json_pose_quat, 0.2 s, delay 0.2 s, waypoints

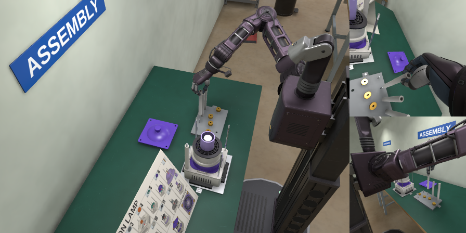R 440 -115 225, 0 0 -100, 80 60 0, 9, tips 12 28 104, 20 49 105, 5 50 105, -8 36 47, -18 35 43. Base. Camera 217 812 1124, 24 -62 -74, -95 -32 -3
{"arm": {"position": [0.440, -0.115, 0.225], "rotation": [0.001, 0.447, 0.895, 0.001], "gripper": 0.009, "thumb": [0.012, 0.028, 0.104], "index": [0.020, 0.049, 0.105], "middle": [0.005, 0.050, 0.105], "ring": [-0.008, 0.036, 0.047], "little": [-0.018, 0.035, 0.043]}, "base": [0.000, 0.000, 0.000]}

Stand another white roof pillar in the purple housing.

{"arm": {"position": [0.432, -0.065, 0.298], "rotation": [-0.001, 0.441, 0.897, 0.000], "gripper": 0.000, "thumb": [0.013, 0.036, 0.102], "index": [0.019, 0.045, 0.103], "middle": [0.005, 0.044, 0.103]}, "base": [0.000, 0.000, -0.001]}
